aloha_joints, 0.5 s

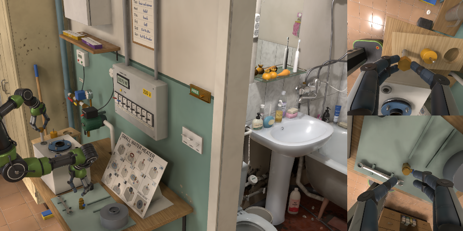R joints 7 4 82 36 -105 65, 456 -207 109, 0 0 -100, 37 -93 0, 32, tips 0 -25 146, 12 24 146, -12 24 147. L joints 14 8 99 11 -68 163, 573 322 239, 1 0 -100, 100 -4 1, 20, tips 0 18 145, 12 -19 146, -12 -19 146. Torso joints 841. Base. Camera -408 -1610 1207, 68 62 -40, 67 -74 1
[0.244, 0.148, 1.723, 0.194, -1.192, 2.853, 0.16, 0.000, 0.018, 0.145, 0.012, -0.019, 0.146, -0.012, -0.019, 0.146, 0.129, 0.072, 1.436, 0.620, -1.837, 1.134, 0.25, 0.000, -0.025, 0.146, 0.012, 0.024, 0.146, -0.012, 0.024, 0.147, 0.841, 0.000, 0.000, 0.000]

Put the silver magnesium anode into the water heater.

[0.178, 0.174, 1.991, 0.219, -1.495, 2.857, 0.05, 0.000, 0.004, 0.139, 0.012, -0.007, 0.142, -0.012, -0.007, 0.142, 0.130, 0.071, 1.438, 0.620, -1.837, 1.133, 0.26, 0.000, -0.025, 0.146, 0.012, 0.024, 0.146, -0.012, 0.024, 0.147, 0.841, 0.000, 0.000, 0.000]
